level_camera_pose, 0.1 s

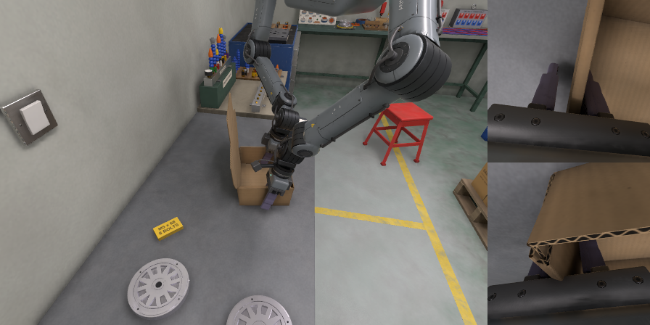R 85 648 848, -33 93 13, -9 11 -99, 30. L 73 646 606, -34 94 -11, 0 11 99, 30. Base. Camera 671, 0 62 78, 100 0 0
R521662462467593513491511401030 L518661402466594489500511599030 B500500500

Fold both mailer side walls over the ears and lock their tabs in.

R520665464463592516490513401029 L518665399462592486499514599029
